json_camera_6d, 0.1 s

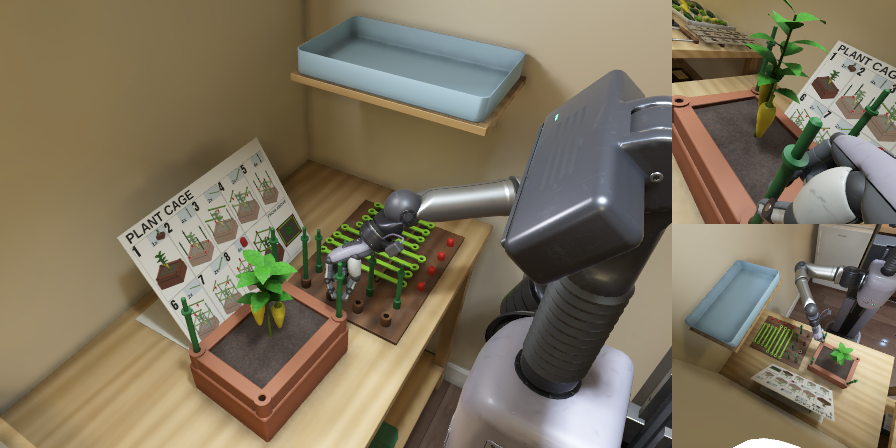R 6 132 954, -10 97 24, -98 -14 17, 1, tips 13 29 104, 15 48 105, 6 38 53, -9 32 51. Base. Camera 1657, 1 -76 -65
{"arm": {"position": [0.006, 0.132, 0.954], "rotation": [-0.193, 0.214, -0.958, -0.976, -0.142, 0.166], "gripper": 0.001, "thumb": [0.013, 0.029, 0.104], "index": [0.015, 0.048, 0.105], "middle": [0.006, 0.038, 0.053], "ring": [-0.009, 0.032, 0.051]}, "base": [0.000, 0.000, 0.000]}

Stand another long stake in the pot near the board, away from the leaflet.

{"arm": {"position": [0.006, 0.129, 0.952], "rotation": [-0.193, 0.213, -0.958, -0.976, -0.142, 0.165], "gripper": 0.002, "thumb": [0.013, 0.028, 0.104], "index": [0.014, 0.050, 0.105], "middle": [0.006, 0.038, 0.053], "ring": [-0.009, 0.033, 0.051]}, "base": [0.000, 0.000, 0.000]}
